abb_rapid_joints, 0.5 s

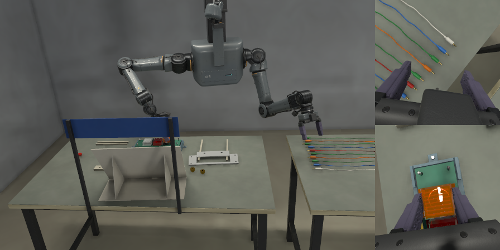R joints 60 97 -94 127 -45 5 -147, 269 -350 72, 7 44 -90, 99 -16 0, 53. L joints 19 6 21 104 -5 -99 3, 553 435 150, 39 15 -91, 34 -94 0, 94. Torso joints 430. Base. Camera 2117 -220 958, -91 0 -40, 3 100 -7
T_ROB_R: MoveAbsJ [59.9,96.9,-94.0,127.4,-45.3,5.1,-146.8], vmax, fine, tool0;
T_ROB_R: g_MoveTo 53.1;
T_ROB_L: MoveAbsJ [18.6,5.7,20.8,104.5,-5.4,-99.1,3.4], vmax, fine, tool0;
T_ROB_L: g_MoveTo 94.0;
Set_torso [430.4];
Set_base [0.0,0.0,0.0];

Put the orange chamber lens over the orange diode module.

T_ROB_R: MoveAbsJ [58.8,95.7,-95.0,126.2,-43.6,4.4,-147.5], vmax, fine, tool0;
T_ROB_R: g_MoveTo 44.1;
Set_base [0.0,0.1,0.0];
